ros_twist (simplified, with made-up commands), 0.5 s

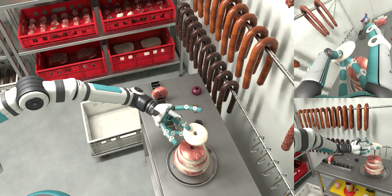R 800 -433 242, 26 -96 -11, -2 10 -99, 8, tips 0 -13 146, 88 -29 145, 6 9 147, -7 10 146, -89 -29 145. Base. Camera 350 -848 1163, 36 53 -77, 78 -62 -6

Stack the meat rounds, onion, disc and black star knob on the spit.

twist: {linear: {x: 0.000, y: 0.000, z: -0.133}, angular: {x: 0.24, y: 0.07, z: 0.01}}
gripper: {position: 0.008}
thumb: {thumb_x: 0.000, thumb_y: 0.000, thumb_z: 0.000}
index: {index_x: 0.000, index_y: 0.000, index_z: 0.000}
middle: {middle_x: 0.002, middle_y: -0.001, middle_z: 0.000}
ring: {ring_x: -0.002, ring_y: 0.000, ring_z: 0.000}
little: {little_x: 0.000, little_y: 0.000, little_z: 0.000}
cmd_vel: {linear: {x: 0.000, y: 0.000}, angular: {z: 0.000}}
